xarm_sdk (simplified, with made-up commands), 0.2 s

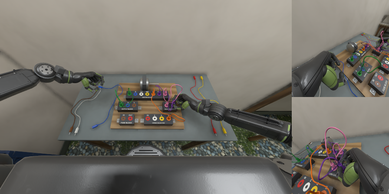R 391 -159 62, -2 82 -58, 100 3 1, 0, tips 18 36 106, 19 58 109, 6 45 63, -10 44 56, -22 42 51. L 440 251 155, -25 -53 -81, -91 42 0, 12, tips 17 -28 107, 17 -66 108, 6 -44 74, -10 -40 66, -22 -39 60. Base. Head 0 56. Camera 93 1 585, 56 0 -83, 0 -100 0
right.set_servo_cartesian([391.3, -159.0, 62.4, 179.4, -54.9, 92.4])
right.set_gripper_position(2)
right.move_thumb(17.6, 36.2, 106.1)
right.move_index(18.8, 57.5, 109.0)
right.move_middle(6.2, 45.4, 62.8)
right.move_ring(-10.0, 43.6, 55.9)
right.move_little(-21.8, 41.7, 50.7)
left.set_servo_cartesian([440.4, 251.0, 154.5, -180.0, -36.0, -114.9])
left.set_gripper_position(106)
left.move_thumb(17.3, -27.8, 106.5)
left.move_index(17.4, -66.1, 107.6)
left.move_middle(6.0, -43.6, 74.2)
left.move_ring(-10.0, -40.3, 66.1)
left.move_little(-21.5, -39.1, 59.7)
base.move(0.0, 0.0, 0.0)
head.move(0.1, 56.1)

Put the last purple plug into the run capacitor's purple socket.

right.set_servo_cartesian([390.3, -159.7, 62.6, 179.7, -54.8, 92.1])
right.set_gripper_position(1)
right.move_thumb(17.6, 35.2, 106.1)
right.move_index(18.8, 56.5, 109.0)
right.move_middle(6.7, 45.7, 62.4)
right.move_ring(-10.2, 43.3, 56.2)
right.move_little(-22.0, 42.4, 50.1)
left.set_servo_cartesian([440.5, 250.9, 154.4, -180.0, -36.0, -114.9])
left.set_gripper_position(109)
left.move_index(17.8, -65.9, 107.4)
left.move_middle(5.9, -43.7, 74.5)
left.move_ring(-10.0, -40.1, 65.4)
left.move_little(-20.8, -39.2, 58.8)
base.move(-0.1, 0.0, 0.0)
head.move(0.1, 55.9)
